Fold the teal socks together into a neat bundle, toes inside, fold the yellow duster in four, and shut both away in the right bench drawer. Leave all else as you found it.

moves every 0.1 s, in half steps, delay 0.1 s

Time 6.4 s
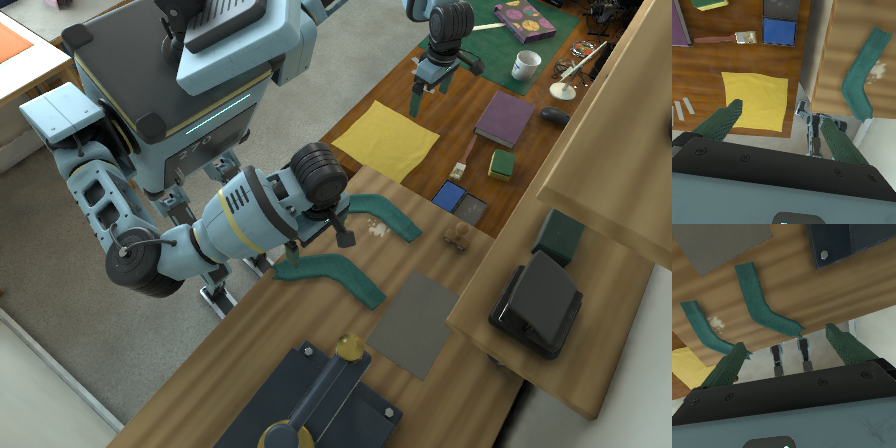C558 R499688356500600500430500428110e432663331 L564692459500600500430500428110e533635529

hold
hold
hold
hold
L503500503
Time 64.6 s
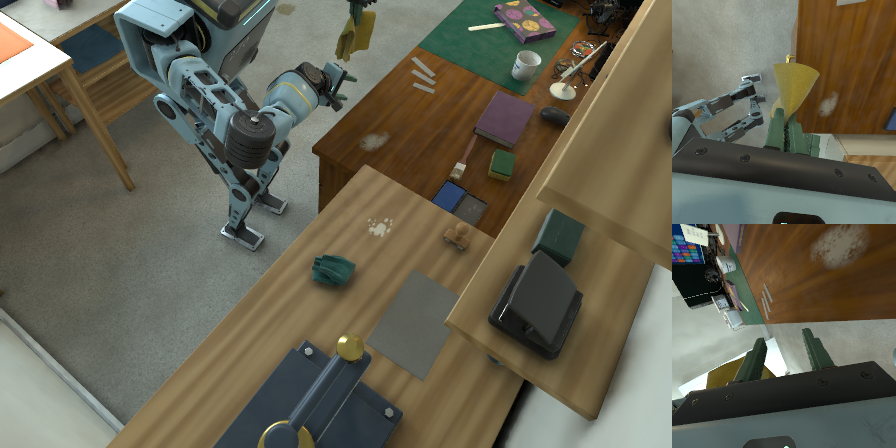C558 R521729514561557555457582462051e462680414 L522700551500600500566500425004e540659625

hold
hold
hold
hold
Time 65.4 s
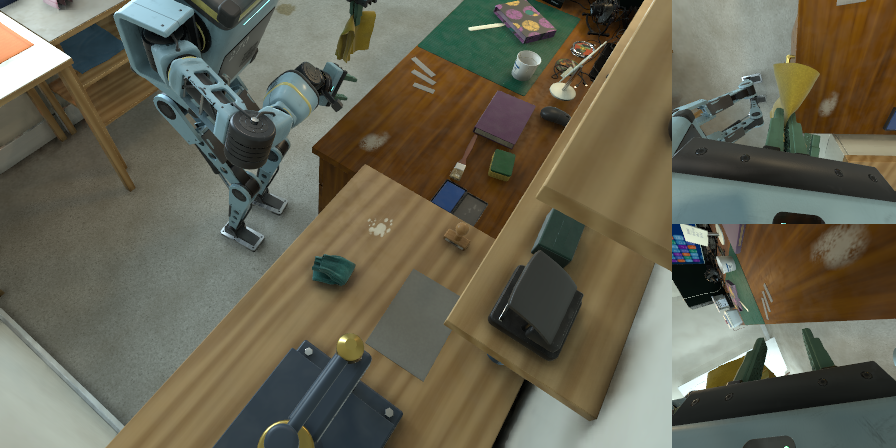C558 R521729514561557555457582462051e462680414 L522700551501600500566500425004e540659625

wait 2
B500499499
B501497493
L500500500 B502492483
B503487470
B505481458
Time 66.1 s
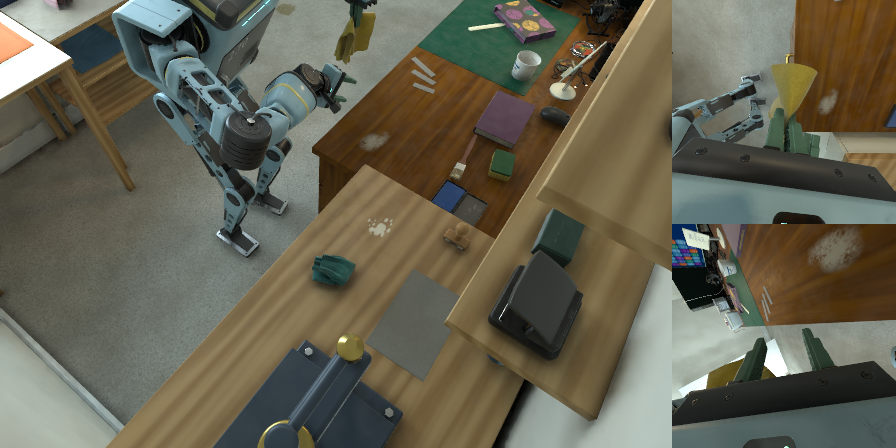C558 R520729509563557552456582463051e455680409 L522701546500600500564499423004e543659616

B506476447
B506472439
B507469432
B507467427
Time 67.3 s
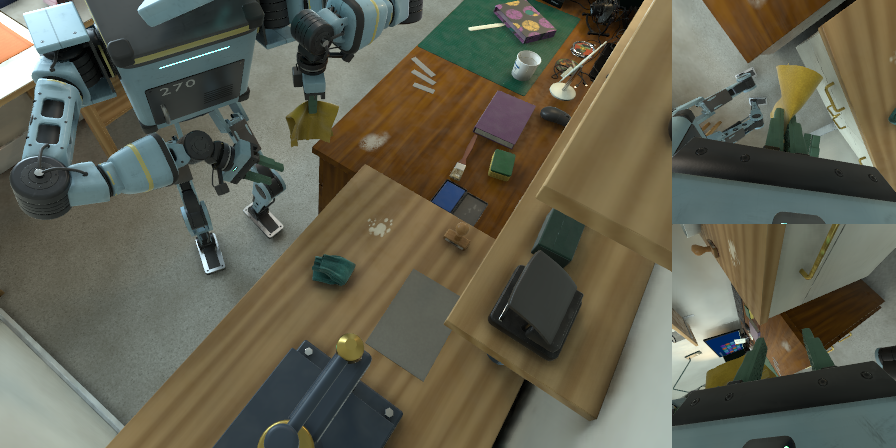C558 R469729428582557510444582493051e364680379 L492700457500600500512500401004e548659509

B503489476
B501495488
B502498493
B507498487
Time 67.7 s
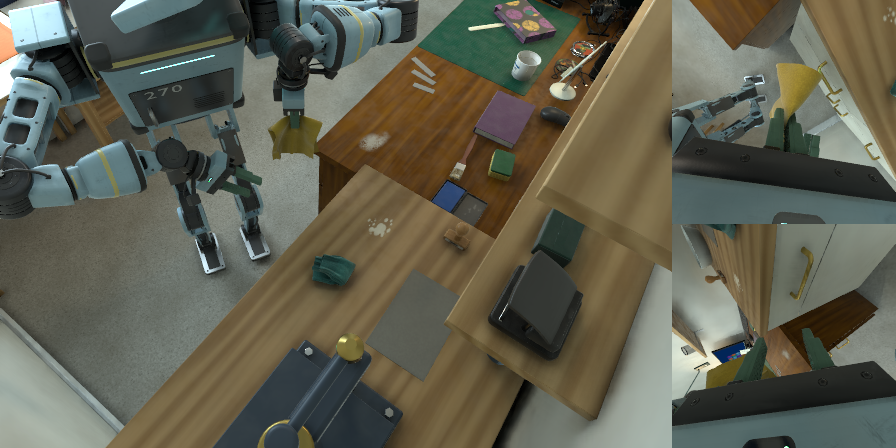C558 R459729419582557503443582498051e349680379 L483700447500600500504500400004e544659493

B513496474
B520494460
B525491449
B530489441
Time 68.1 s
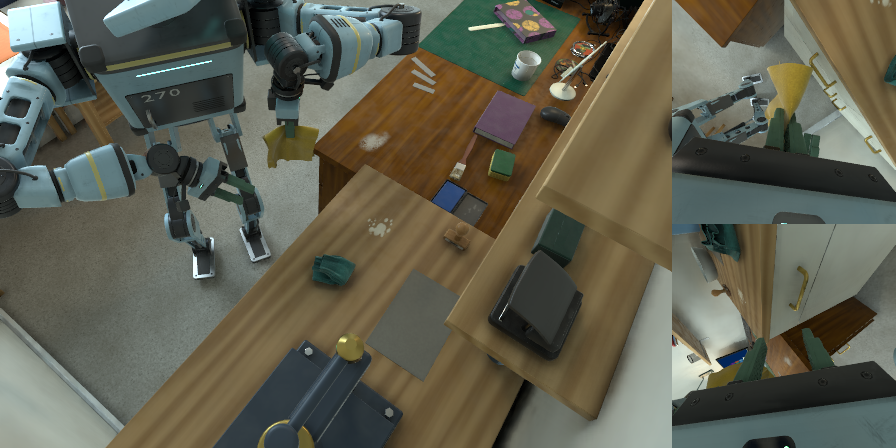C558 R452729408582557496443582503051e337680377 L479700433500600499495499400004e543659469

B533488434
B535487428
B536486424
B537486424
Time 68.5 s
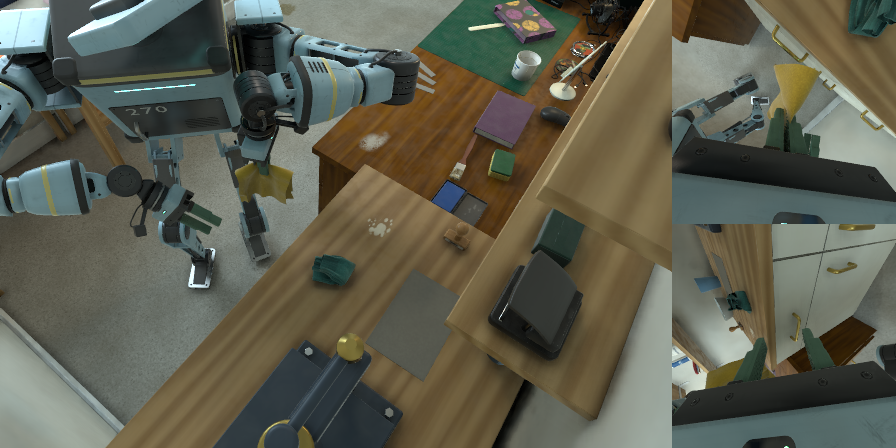C558 R435729387580557481444582513051e319680377 L466701407500600500477500403004e536659435

B536487425
B535488429
B532488435
B528490443
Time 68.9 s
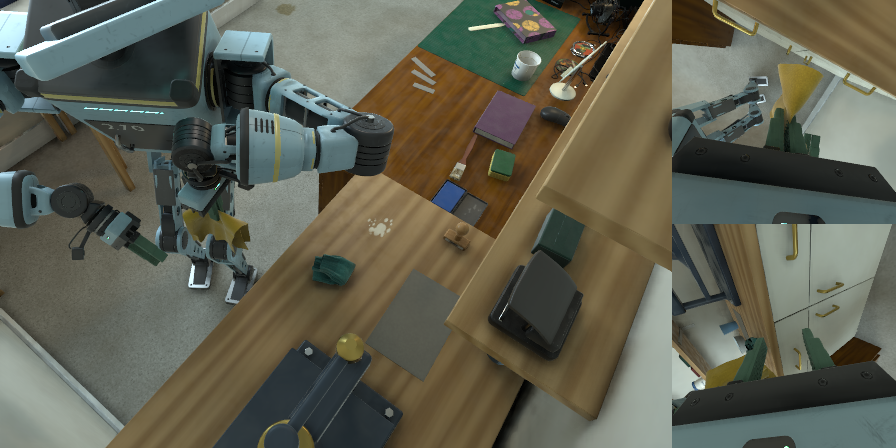C558 R408729364574557464449582525051e293680382 L443701377500600500456500410004e518659389

B523492451
B518494462
B513496474
B507498487
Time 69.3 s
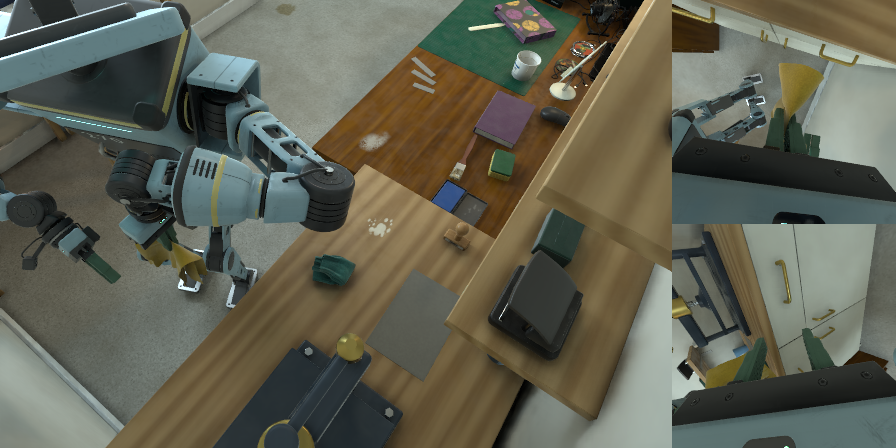C558 R386729353567557452454582533051e275680389 L423701360500600500442500419004e498659358

hold
hold
hold
hold
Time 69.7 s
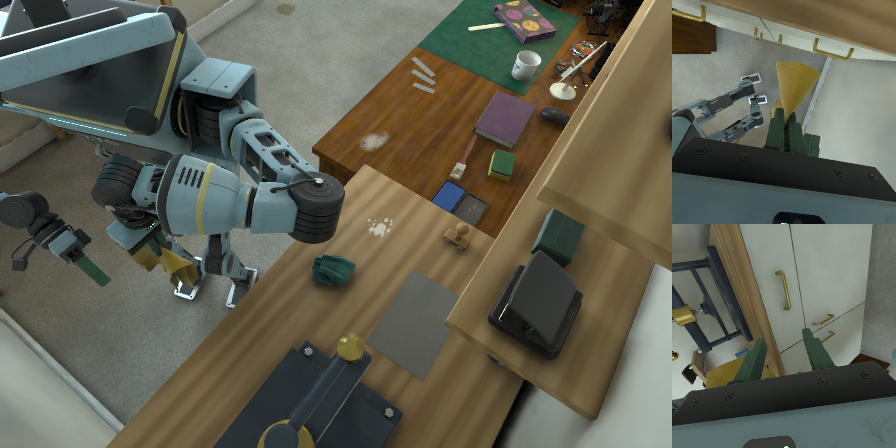C558 R385729353566557451454582534051e274680389 L421700359500600499441499419004e497659358

hold
hold
hold
hold
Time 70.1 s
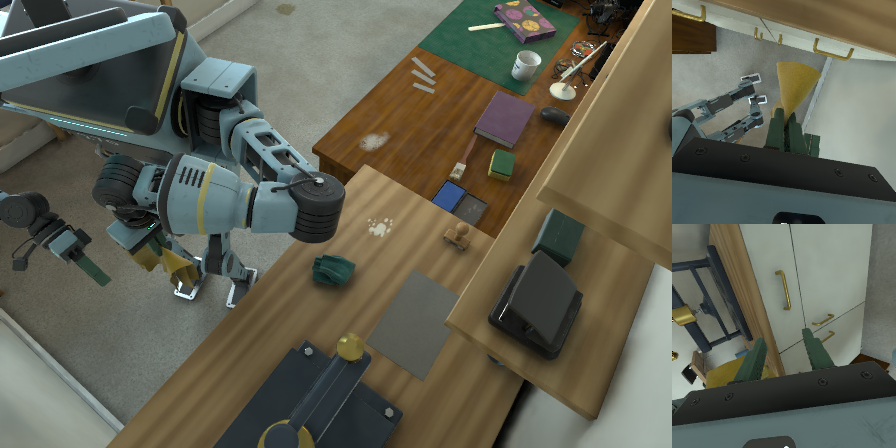C558 R385729352566557451454582534051e274680389 L421701359500600500441500419004e497659357

hold
hold
hold
hold
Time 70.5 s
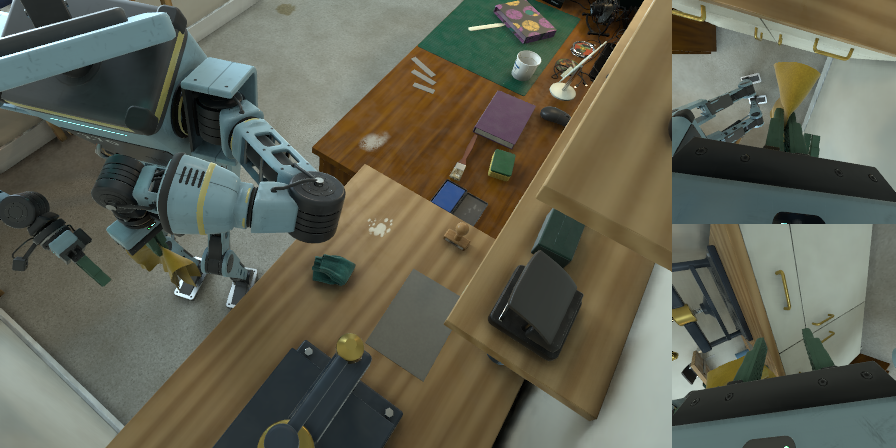C558 R385729352566557451454582534051e274680389 L421701359500600499441500419004e497659357

hold
hold
hold
hold
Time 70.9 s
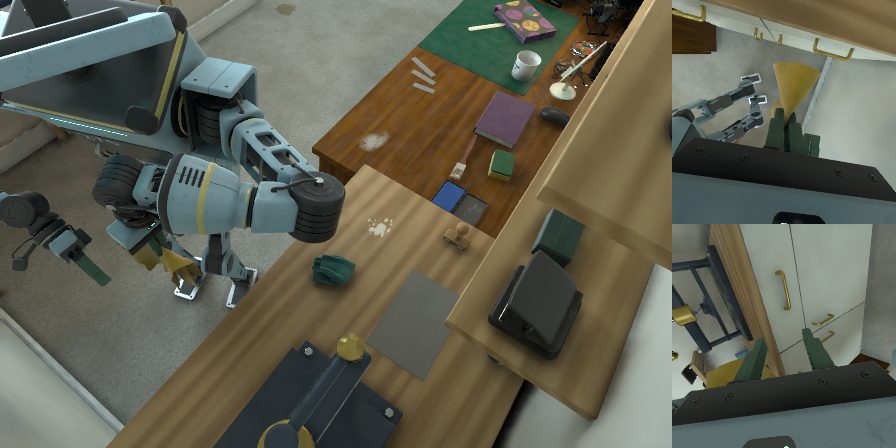C558 R385729352566557451454582534051e274680389 L421701359500600499441500419004e497659357

hold
hold
hold
hold
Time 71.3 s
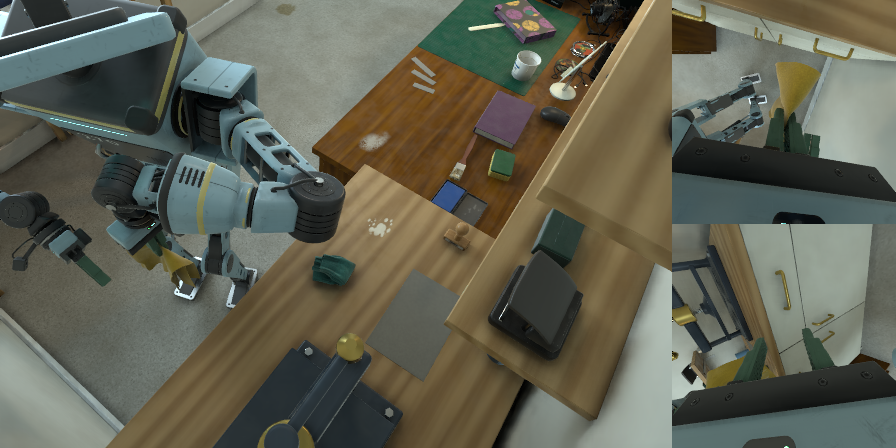C558 R385729352566557451454582534051e274680389 L421701359500600499441500419004e497659357

hold
hold
hold
hold
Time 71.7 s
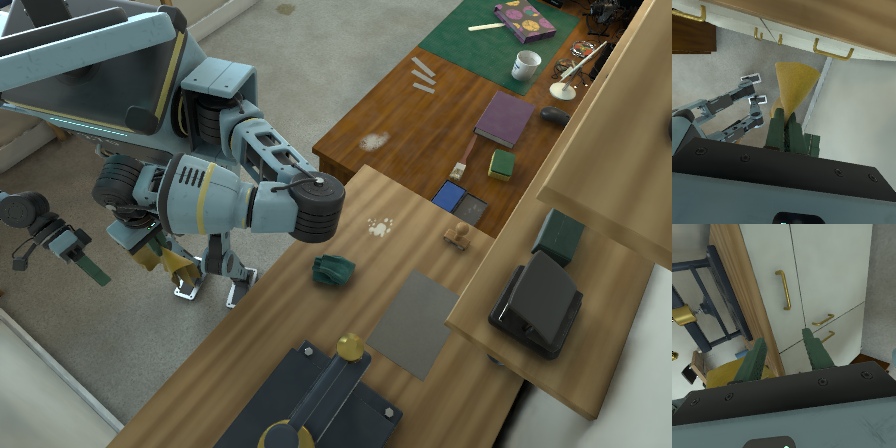C558 R385729352566557451454582534051e274680389 L421701359500600499441500419004e497659357

hold
hold
hold
hold
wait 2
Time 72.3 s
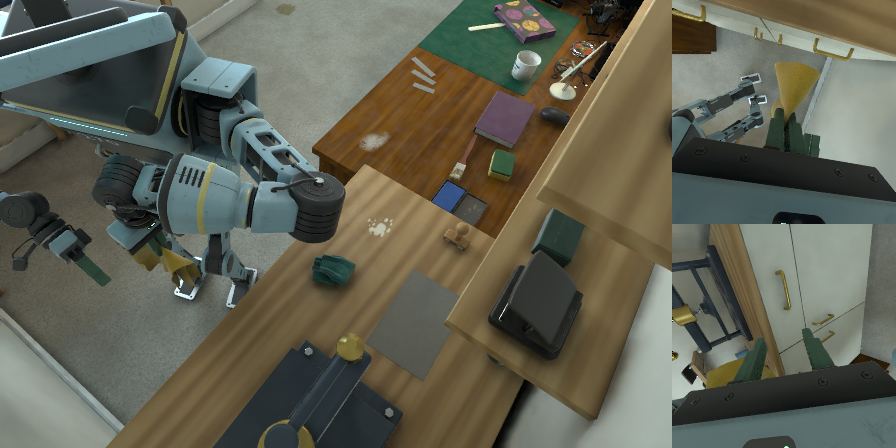C558 R385729352566557451454582534051e274680389 L421701359500600499441500419004e497659357

R514516484
R529534469500500500497
R543550456e545548476
R551558448e554560476
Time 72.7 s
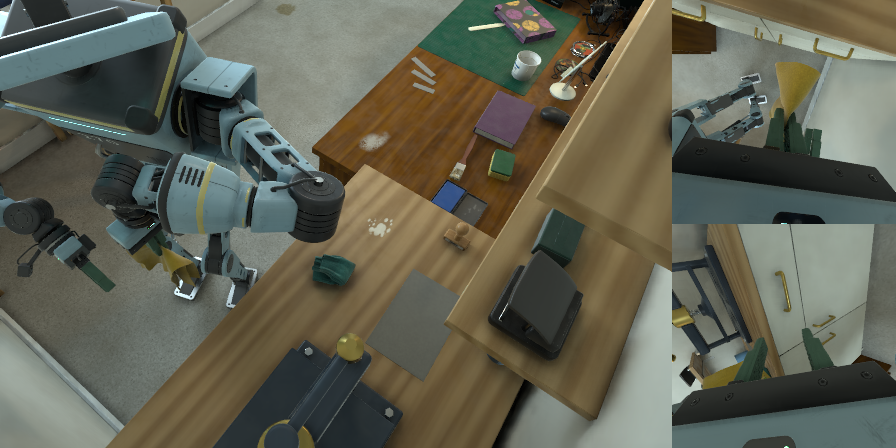C558 R389734348566557452454582534048e280685386 L421701359500600499441500419004e497659357

R553564444e561556476
R553564444
R553562444
R553564444500500500497
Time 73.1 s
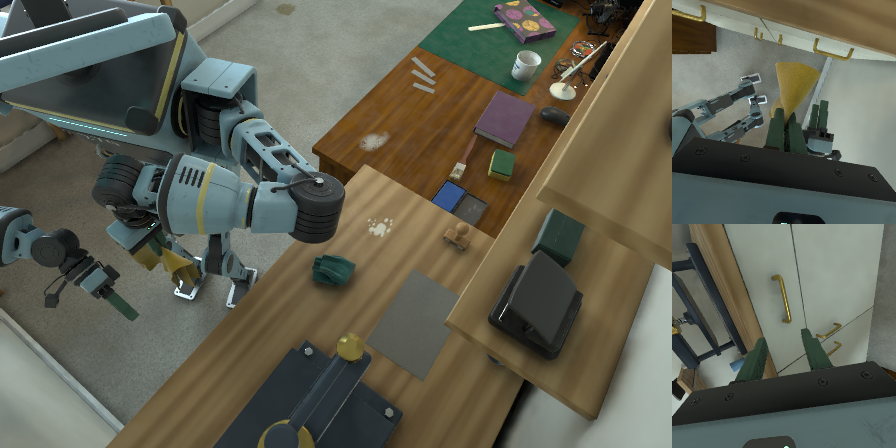C558 R401747336566557452454582534048e295696380 L421700359500600499441500419004e497659357

R554562443
R553562444e580538491
R550556450e579534495
R546550455500500500497
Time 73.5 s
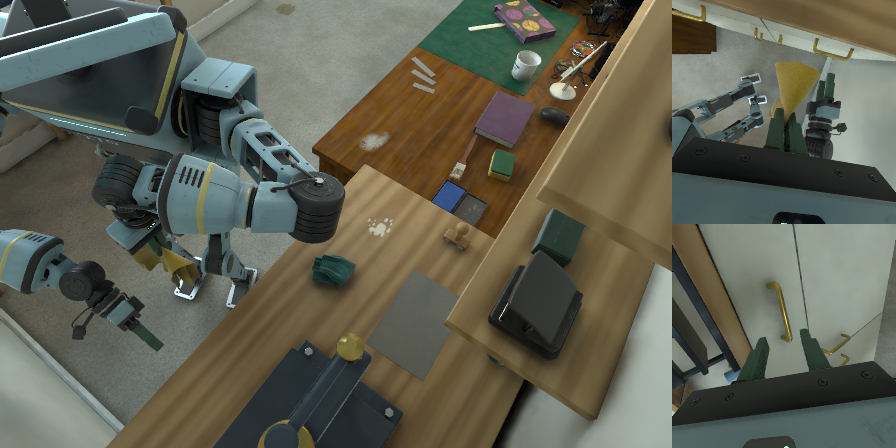C558 R412761323566557452454582534045e312703378 L421700359500600499441500419004e497659357

R544544460
R539538467
R536534472
R530528476497500501500
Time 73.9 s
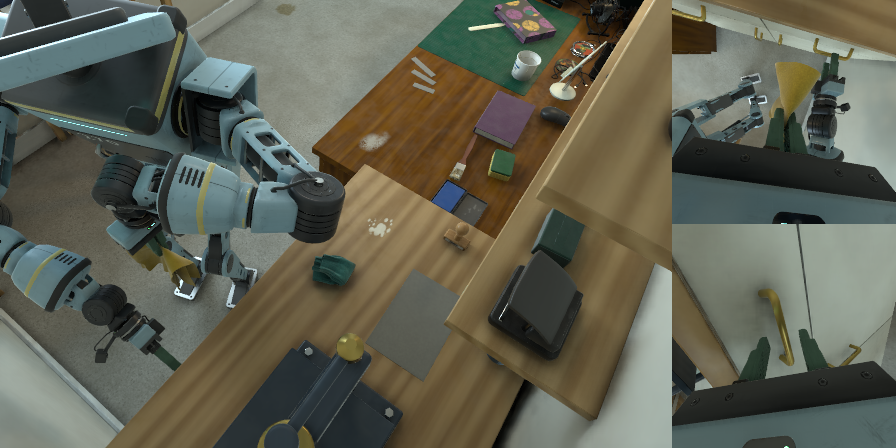C558 R422771315567557452454582534042e328705377 L421701359500600499441500419004e497659357

R517514486
R505504493
hold
R500500500500500500460
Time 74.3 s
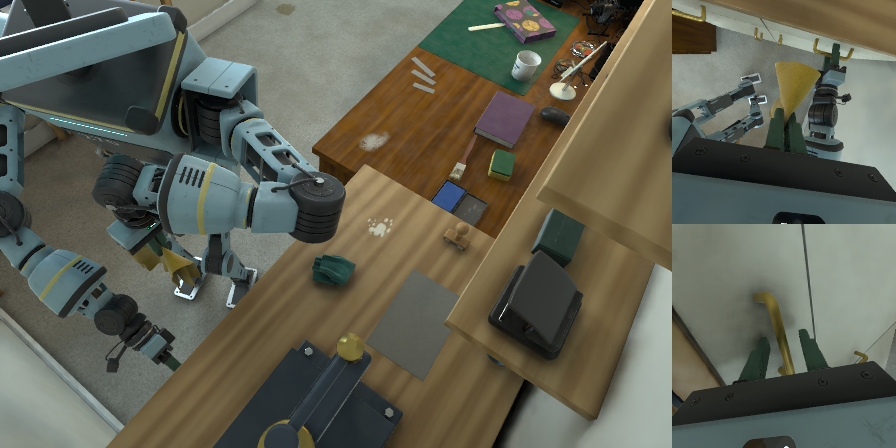C558 R425773313566557452454582533042e333705378 L421701359500600499441500419004e497659357

hold
hold
hold
hold
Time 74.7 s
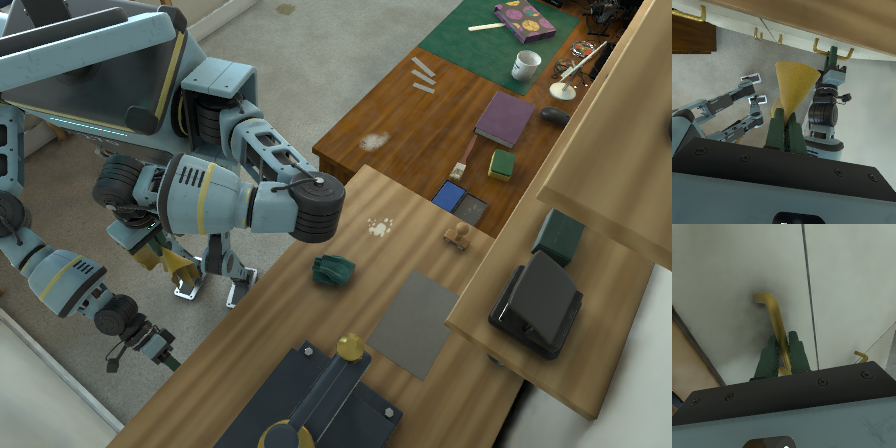C558 R425773313566557452454582533012e333705378 L421701359500600499441500419004e497659357

hold
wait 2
R478502516
R454502535
R432502551
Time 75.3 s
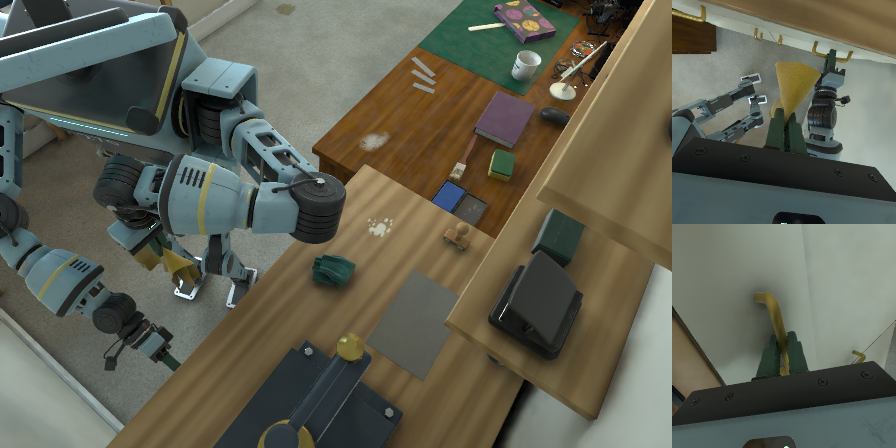C558 R421773316566557451454582533012e325708379 L421701358500600500441500419004e497659357

R424502558e393538530
R421502561503500499500e393544545
R422502560e402542553
R421502561e408538560
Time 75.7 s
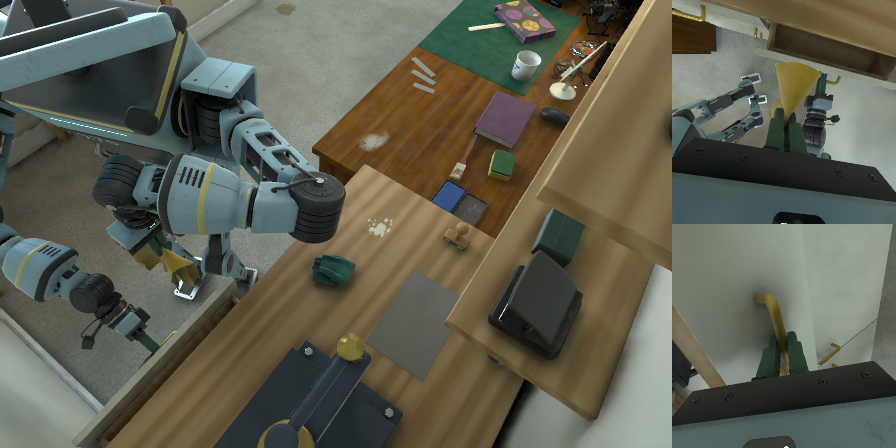C558 R404773328566557451454582533012e302717388 L421701359500600500441500419004e497659357

R421502561e413534564
R421502561e418528569
R421502561e424522574
R421502561e427512573
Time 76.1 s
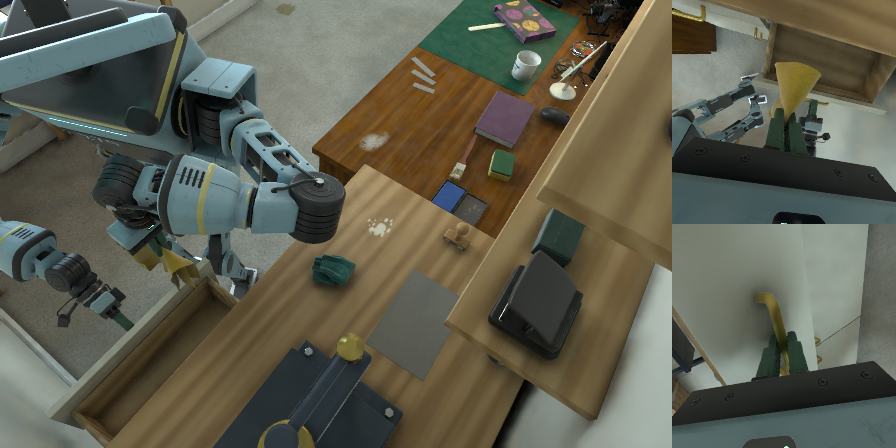C558 R386773340566557451454582533012e284724403 L421700359500600499441499419004e497659357

R423502560e430506574
R434502552e441500566
R447502542e457496553
R469502526e475498533
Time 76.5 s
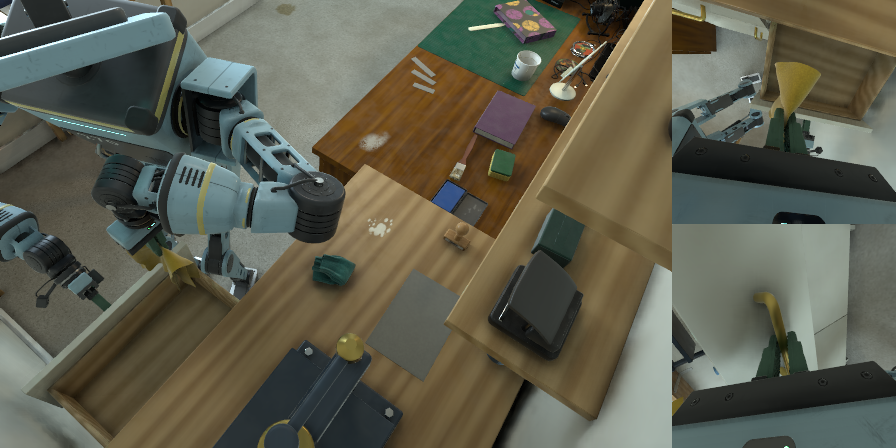C558 R372773351566557451454582533012e272724417 L421700359500600499441500419004e497659357

Re493500512
hold
hold
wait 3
L486508477
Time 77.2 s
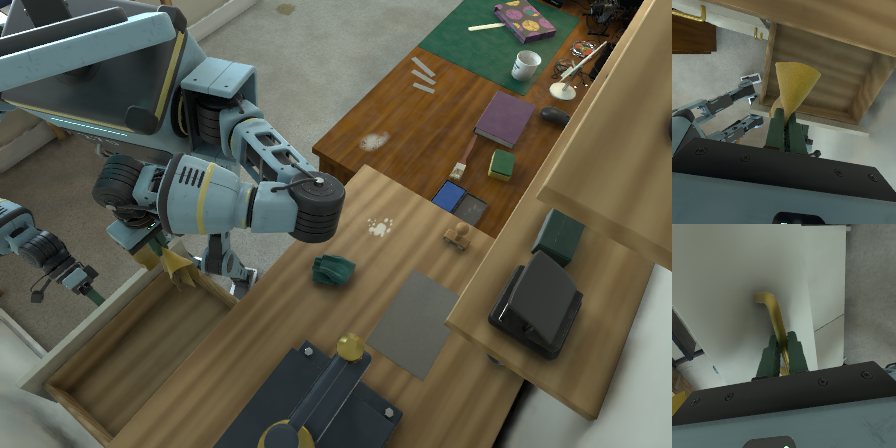C558 R371773352566557451454582533012e271724418 L421701359500600500441500419004e497659357

L469518451
L456526431
L448530418
L444532414
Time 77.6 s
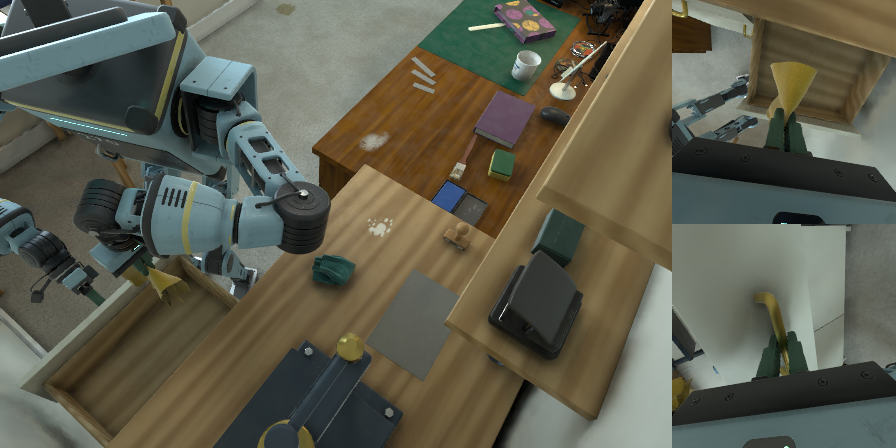C558 R371773352566557451454582533012e271724418 L412705345500600500441500419004e488662351

L444532414e439508469
L444530412
L446532413
L447538416
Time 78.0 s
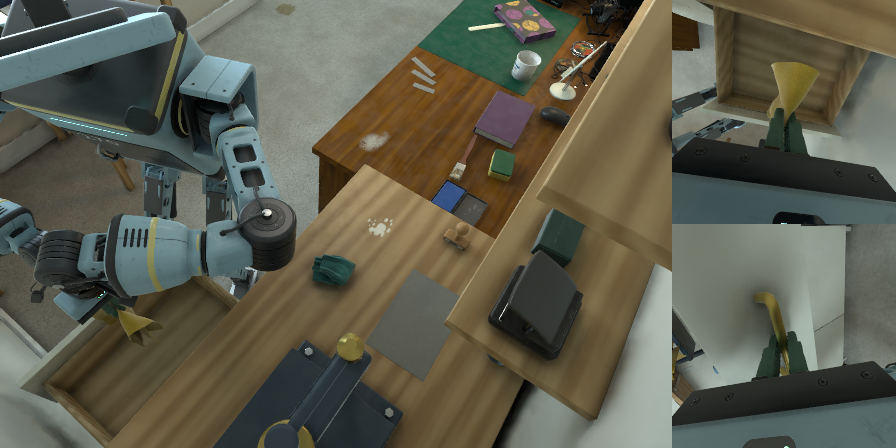C558 R371773352566557451454582533012e271724418 L400712326500600500441500419004e474664345

L450546419
L455558428
L461570439498500499500
L470584454e453534493
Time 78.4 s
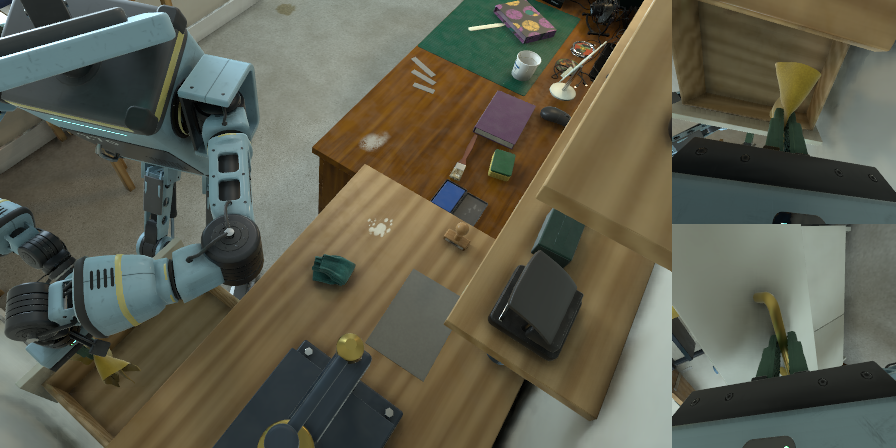C558 R371773352566557451453582533012e271724418 L390724310500600501441501419004e460671341

L480592467e465538496
L487594479e477544499
L493598490e484548502
L495598496e485550504
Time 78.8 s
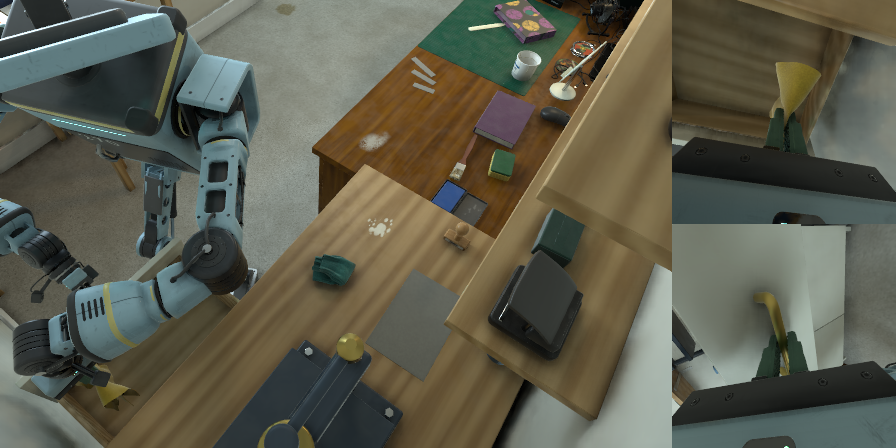C558 R371773352566557451454582533012e270724418 L387742305500600500441500419004e455678340

L499598497e488552508
L504592506494500504500e505546509
L511582514487500510500e531538509
L521566527481500514500
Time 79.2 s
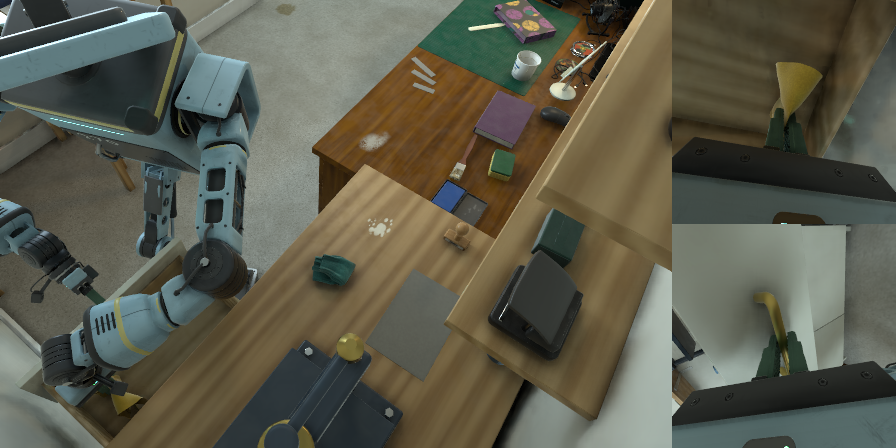C558 R371773352566557451454582533012e271724418 L387765306497600496441495419004e455690342

L528552536475500517500
L529542539474500519500
L528540541475500517500
L527540538478502516500
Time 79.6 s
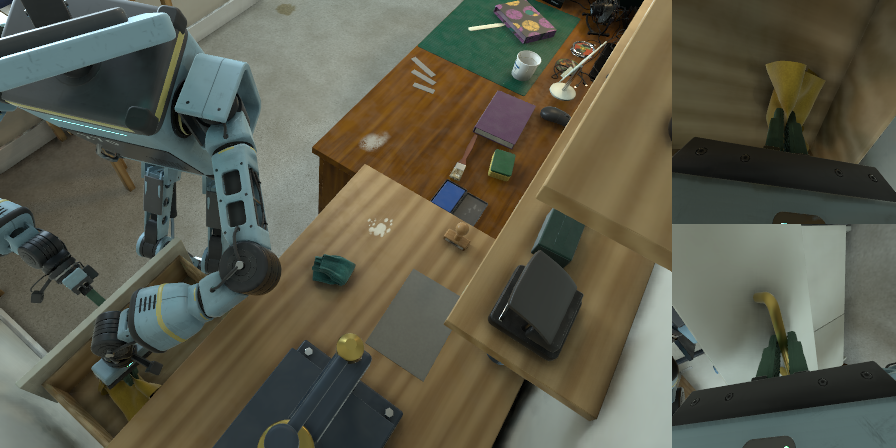C558 R371773352566557451454582533012e270724418 L393775314484596477444472422004e471696347

L525538537478502516500
L524534535480500515500
L523530532481500514522e542524529
L514516517e525512518
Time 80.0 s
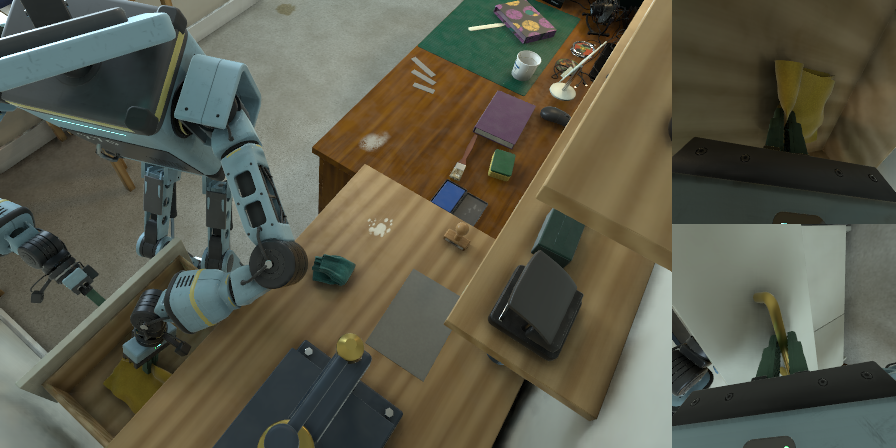C558 R371773352566557451454582533012e270724418 L399783321473589463448455428006e482702353

L504504506497500503500e508506506
hold
L500496500
L503474503
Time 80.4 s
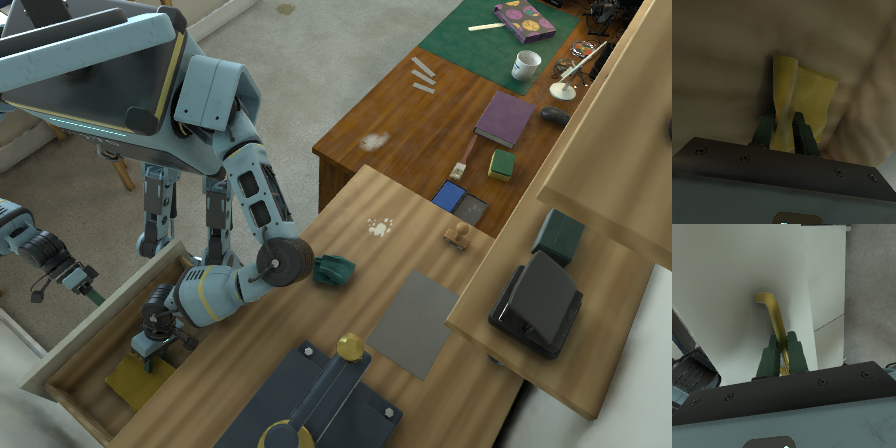C558 R371773352566557451454582533012e270724418 L399783322472588462448453428026e484703354

L505452509502500501500
L501444512511502500500
L494448513522504501500e504456486
L487468510530504500500
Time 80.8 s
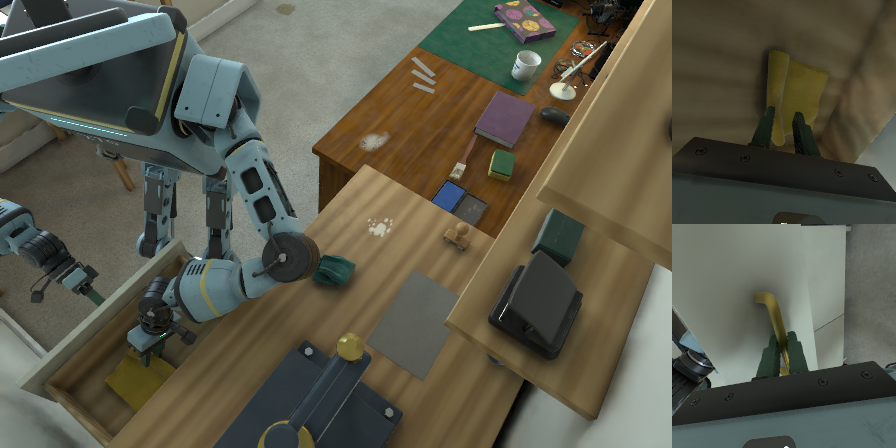C558 R371773352566557451454582533012e270724418 L399772325471591470447458426026e486696353

L483488508533504499500
L480498506535506500500
L478496506536506503500
L479496508536504503500
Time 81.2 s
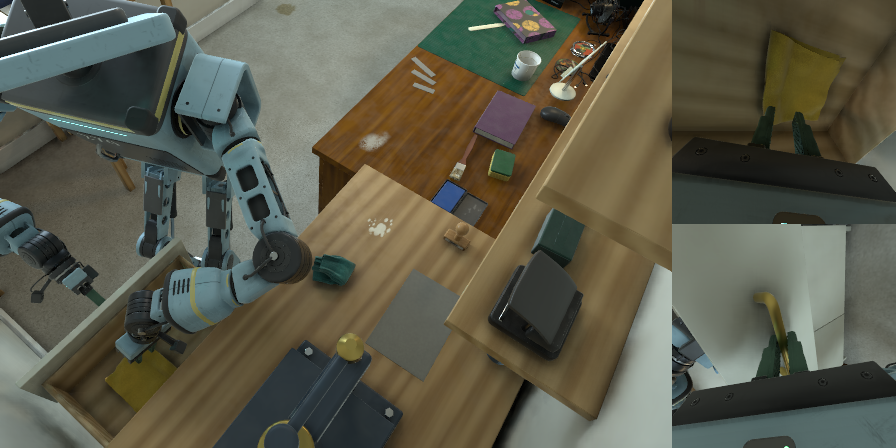C558 R371773352566557451454582533012e270724418 L395770326470595495444478420026e481693350

L481498509534504502500
L481506509532504501500
L483518508530504500500e460516491
L489534506519504502500e469520495
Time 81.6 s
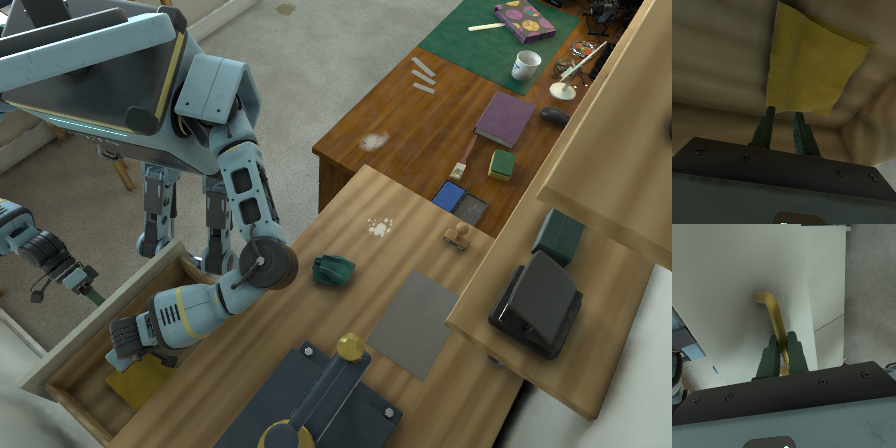C558 R371773352566557451454582533012e270724418 L391771328470594517442496419026e476695348

L497548501e480522500
L501554503e487528505
L500546500
L502530501
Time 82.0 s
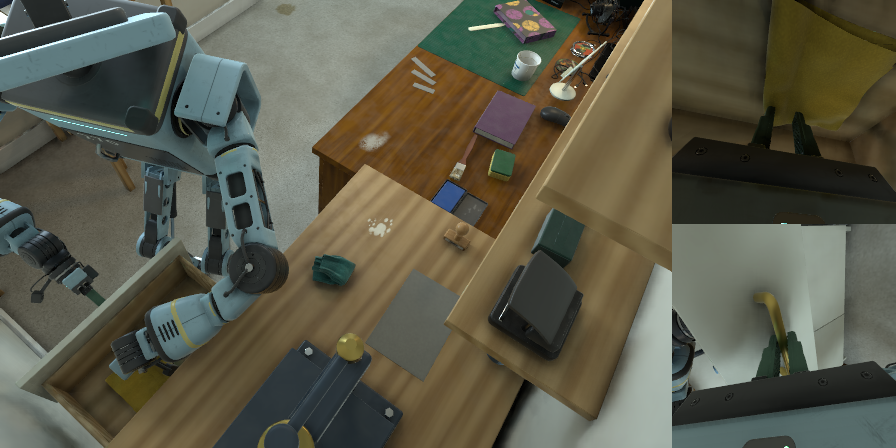C558 R371773352566557451454582533012e270724418 L390782328469593522441500419026e470701348

hold
L500500500
hold
L500496500
L500472500
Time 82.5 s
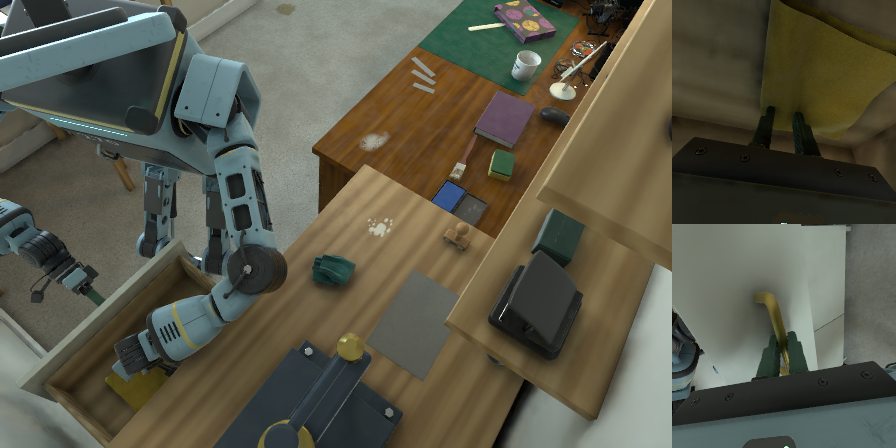C558 R371773352566557451454582533012e270724418 L390783328469593522441500419026e470702348

L503442499499500497508
L509418500496500494500
L515402500493500490522e525436489
L523398503491500485500
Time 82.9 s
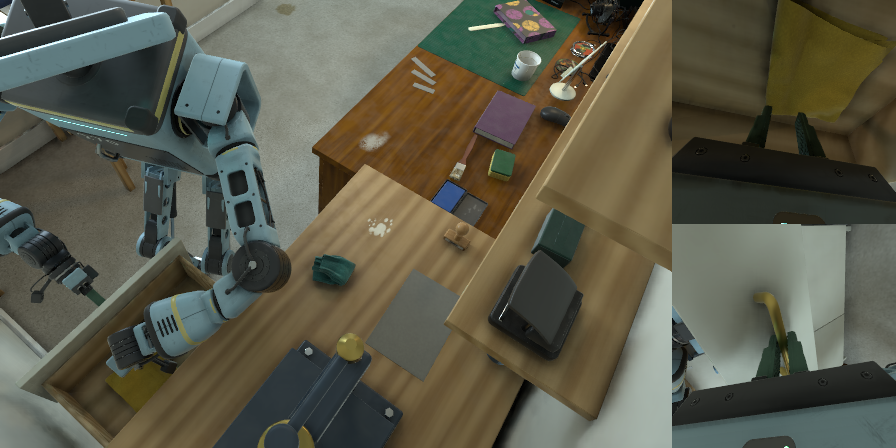C558 R371773352566557451454582533012e270724418 L392770328472594520441500419040e475692347

L529396504488500482517
L531398505486500481500
L531398505486500481516
L534400506488498482500e516434503
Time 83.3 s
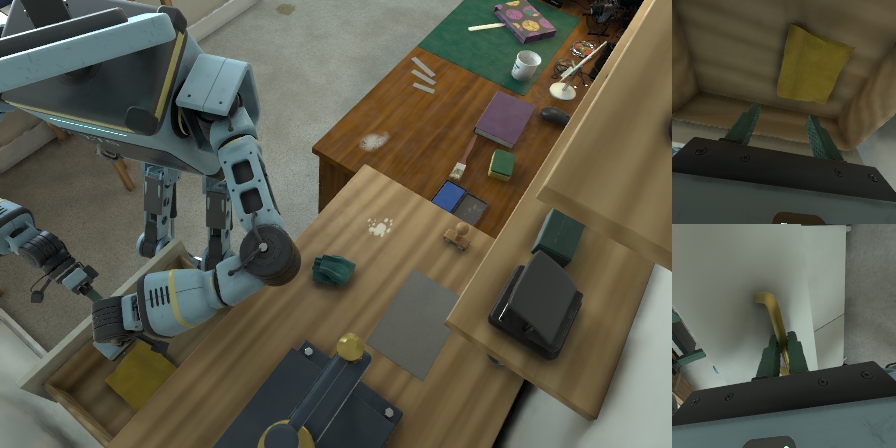C558 R371773352566557451454582533012e270724418 L398747330485598510441499419071e480678346

L542404508488498482512e516434507
L560416513490494483500
L576432520493490486504
L592456525497486492500
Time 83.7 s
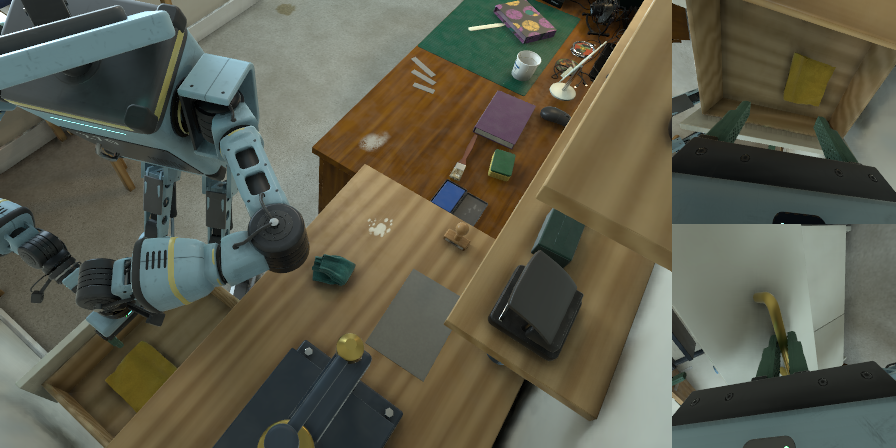C558 R371773352566557451454582533012e271723419 L409728332497600501444499417094e488667350

L600474526500484496500
L604486528501484498500
L604492526501484498504
L605494524501482498500
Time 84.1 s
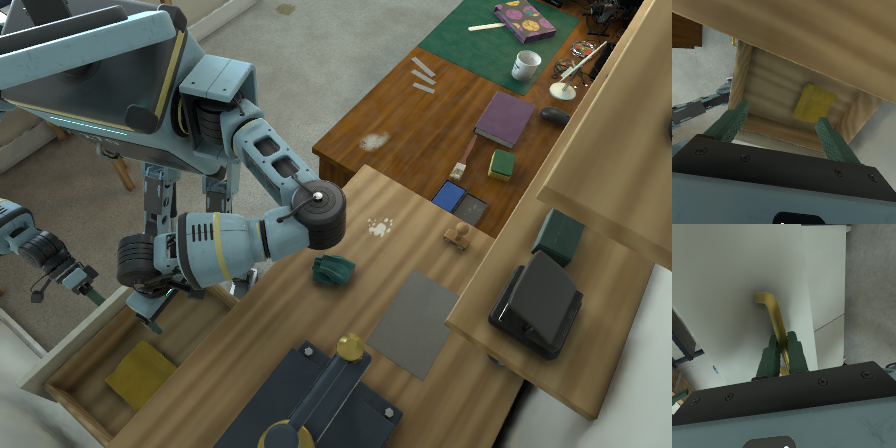C558 R371773352566557451454582533012e271723419 L431723338499600500454499411098e507667364

L604494522501482498500
L606494518500484500500
L606496516500484500504
L605496520501484498500
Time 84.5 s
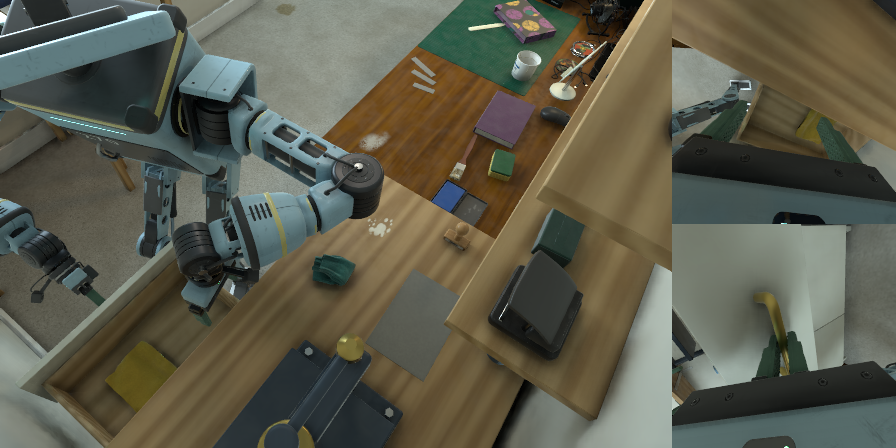C558 R371773352566557451454582533012e271723419 L454721342499600499466499406102e522670385

L603494523501484498500
L602494532501484498500e535520600
Re500506500 L601494540500484500505e527528603
L597494549500484500500
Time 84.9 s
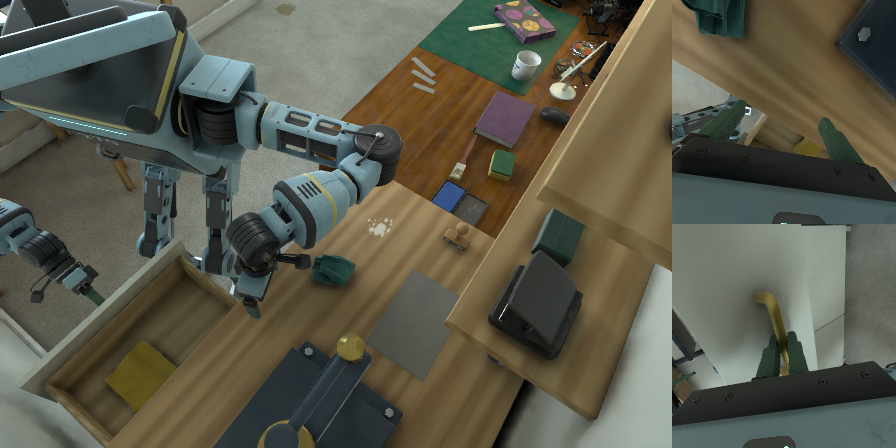C558 R370773352566557451454582533012e270724419 L476721348500600500478500402107e530674407

L591494555500482500500
L586496562503482499500
L584496563503484499503
L572496555501486498500e492496588
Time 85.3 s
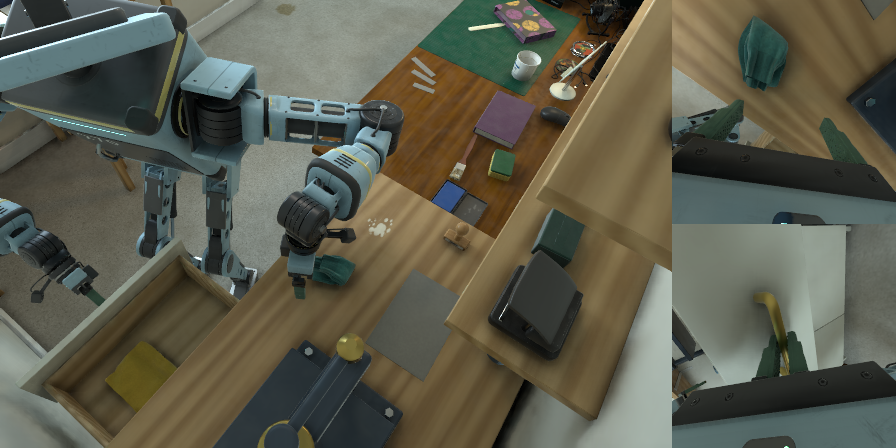C558 R370773352566557451454582533012e270724419 L494719358499600500489500401107e531678425

L555496544501490498500e492488568
L531496524501494498500e495492537
hold
hold
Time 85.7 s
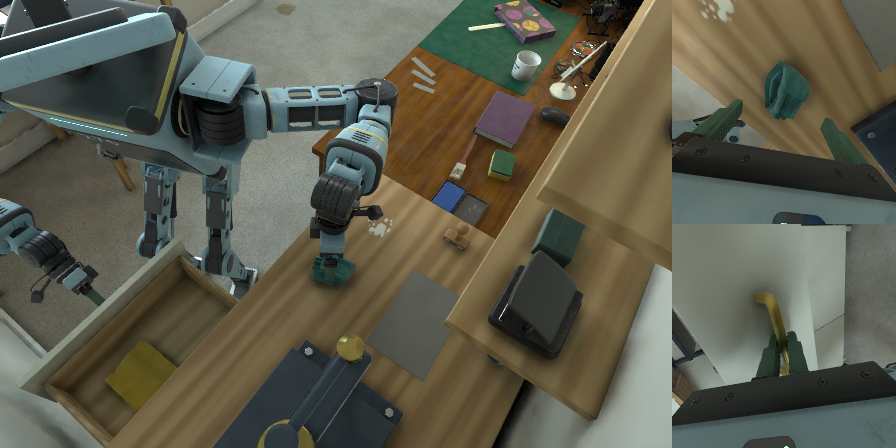C558 R370773352566557451454582533012e271724419 L506719368500600500497500400110e529677440

hold
L504524500
L507548499
L507564499
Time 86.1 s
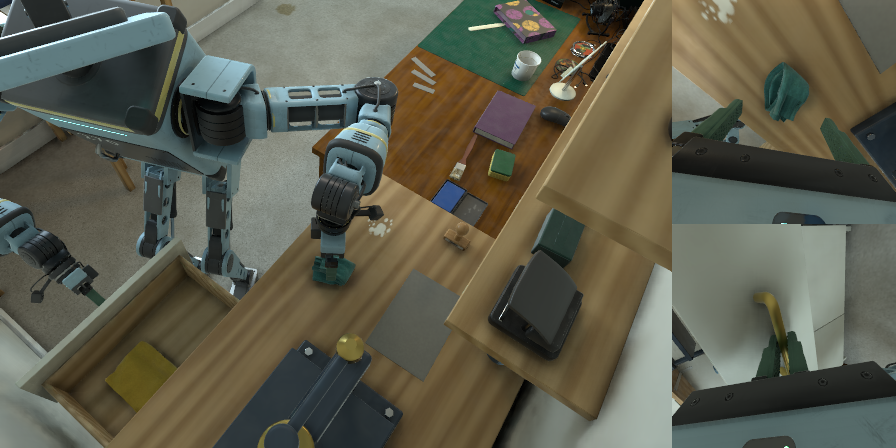C558 R370773352566557451454582533012e271724419 L506722368500600500497500400110e529677441

L504570500e498508504
L502566501
L500554500
L501540503
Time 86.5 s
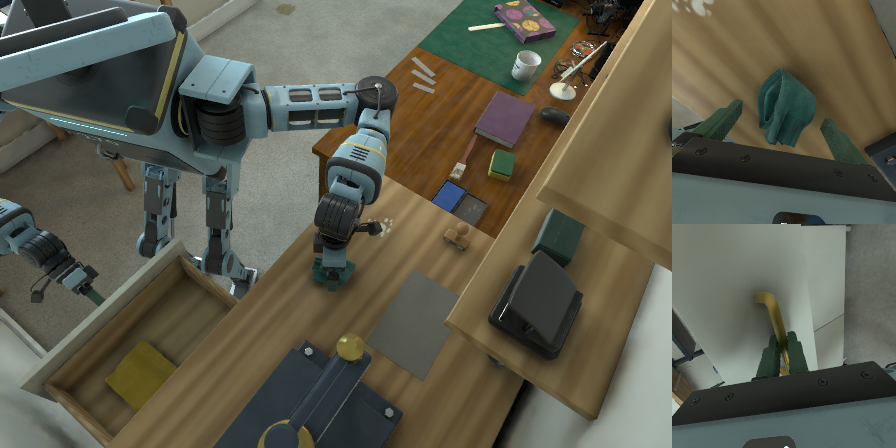C558 R370773352566557451454582533012e271724419 L507736367500600500497500400110e529677441

L502526501
L500514500
hold
hold
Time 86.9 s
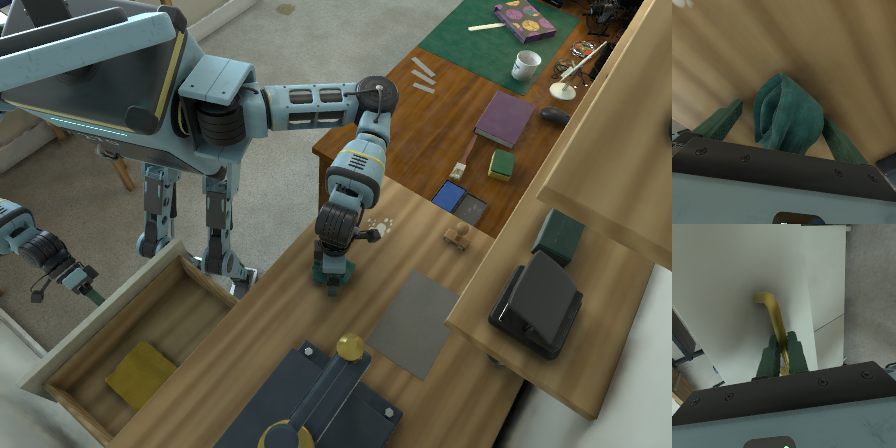C558 R370773352566557451454582533012e271724419 L507741367500600500497500400110e529677441

L500498500500500500460
L500500500500500500460
L500500500500500500460
L500500500500500500460
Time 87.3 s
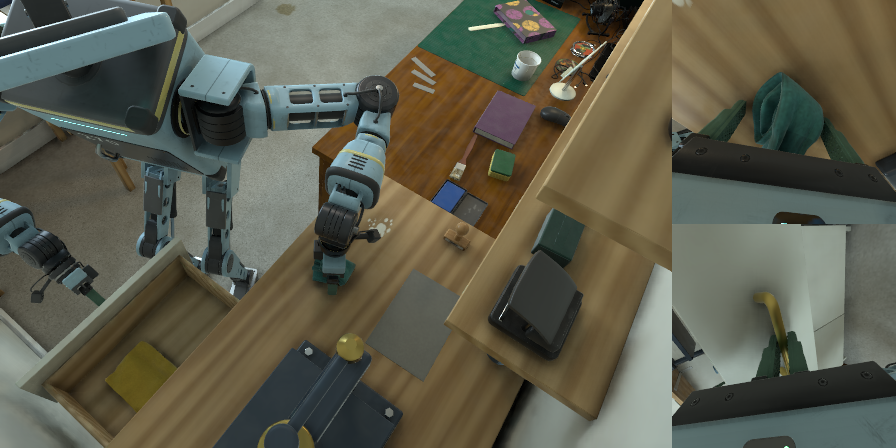C558 R370773352566557451454582533012e271724419 L507741367500600500497500400087e529677441

L500500500500500500490
L500500500500500500490
L500500500500500500490
L500500500500500500460
